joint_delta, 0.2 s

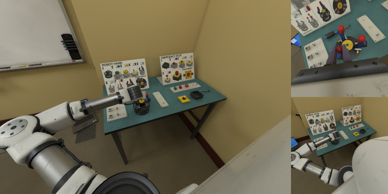R joints -42 98 87 129 -55 -70 107, 729 -205 1018, 66 -28 -70, -39 -92 0, 19. Torso joints 654. Base. Head -26 41. Camera 246 -37 1454, 68 -33 -65, -44 -90 0

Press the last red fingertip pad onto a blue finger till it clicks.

R499498503503508501496511 E501500
